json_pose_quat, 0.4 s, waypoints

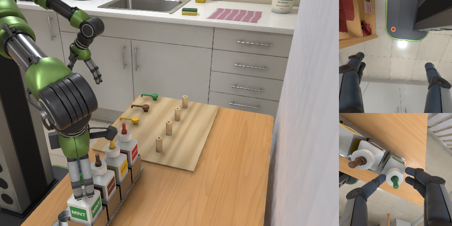R 538 -445 914, 5 -6 -100, 62 -78 8, 41, tips 0 -29 145, 12 29 147, -12 28 147. L 122 221 820, 0 0 -100, -100 0 0, 126, tips 0 75 145, 12 -74 147, -12 -74 147. Base. Camera 873 -877 1394, -27 82 -50, 95 32 1
{"right": {"position": [0.538, -0.445, 0.914], "rotation": [0.035, 0.943, 0.330, 0.015], "gripper": 0.041, "thumb": [0.000, -0.029, 0.145], "index": [0.012, 0.029, 0.147], "middle": [-0.012, 0.028, 0.147]}, "left": {"position": [0.122, 0.221, 0.820], "rotation": [0.001, 0.707, -0.707, -0.001], "gripper": 0.126, "thumb": [0.000, 0.075, 0.145], "index": [0.012, -0.074, 0.147], "middle": [-0.012, -0.074, 0.147]}, "base": [0.000, 0.000, 0.000]}

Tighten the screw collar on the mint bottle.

{"right": {"position": [0.536, -0.445, 0.915], "rotation": [0.023, 0.653, 0.756, 0.026]}, "left": {"position": [0.122, 0.222, 0.820]}}
